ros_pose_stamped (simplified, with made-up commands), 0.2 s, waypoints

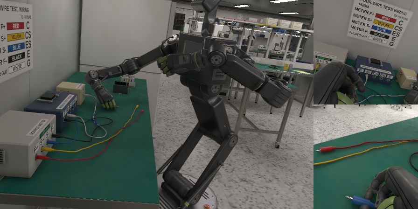R 418 -244 -4, -45 2 -89, 1 100 2, 0, tips 19 36 105, 19 58 107, 6 44 65, -9 41 58, -21 41 53. L 420 204 334, -11 -81 -58, -98 19 -8, 14, tips 17 -27 107, 18 -67 108, 6 -44 74, -10 -40 66, -21 -39 60. Base. Camera 1054 1033 512, -57 -77 -31, -82 56 13
right_pose: {position: {x: 0.4180, y: -0.2437, z: -0.0044}, orientation: {x: -0.003, y: -0.972, z: -0.009, w: 0.233}}
right_gripper: {position: 0.0000}
right_thumb: {thumb_x: 0.0186, thumb_y: 0.0363, thumb_z: 0.1055}
right_index: {index_x: 0.0191, index_y: 0.0583, index_z: 0.1072}
right_middle: {middle_x: 0.0064, middle_y: 0.0435, middle_z: 0.0653}
right_ring: {ring_x: -0.0095, ring_y: 0.0410, ring_z: 0.0576}
right_little: {little_x: -0.0215, little_y: 0.0408, little_z: 0.0530}
left_pose: {position: {x: 0.4196, y: 0.2041, z: 0.3344}, orientation: {x: 0.550, y: -0.699, z: 0.318, w: 0.330}}
left_gripper: {position: 0.0138}
left_thumb: {thumb_x: 0.0173, thumb_y: -0.0266, thumb_z: 0.1067}
left_index: {index_x: 0.0177, index_y: -0.0674, index_z: 0.1076}
left_middle: {middle_x: 0.0062, middle_y: -0.0435, middle_z: 0.0739}
left_ring: {ring_x: -0.0099, ring_y: -0.0403, ring_z: 0.0659}
left_little: {little_x: -0.0214, little_y: -0.0392, little_z: 0.0599}
base: {forward: 0.0000, left: 0.0000, turn_left: 0.000}

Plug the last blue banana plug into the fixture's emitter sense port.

right_pose: {position: {x: 0.4181, y: -0.2427, z: 0.0102}, orientation: {x: 0.047, y: -0.976, z: 0.006, w: 0.212}}
right_gripper: {position: 0.0008}
right_thumb: {thumb_x: 0.0187, thumb_y: 0.0437, thumb_z: 0.1016}
right_index: {index_x: 0.0201, index_y: 0.0513, index_z: 0.1042}
right_middle: {middle_x: 0.0064, middle_y: 0.0445, middle_z: 0.0633}
right_ring: {ring_x: -0.0095, ring_y: 0.0413, ring_z: 0.0569}
right_little: {little_x: -0.0212, little_y: 0.0410, little_z: 0.0528}
left_pose: {position: {x: 0.4195, y: 0.2045, z: 0.3343}, orientation: {x: 0.555, y: -0.695, z: 0.320, w: 0.327}}
left_gripper: {position: 0.0139}
left_thumb: {thumb_x: 0.0170, thumb_y: -0.0258, thumb_z: 0.1062}
left_index: {index_x: 0.0177, index_y: -0.0675, index_z: 0.1077}
left_middle: {middle_x: 0.0069, middle_y: -0.0436, middle_z: 0.0742}
left_ring: {ring_x: -0.0100, ring_y: -0.0399, ring_z: 0.0659}
left_little: {little_x: -0.0210, little_y: -0.0392, little_z: 0.0608}
base: {forward: -0.0003, left: -0.0007, turn_left: 0.000}
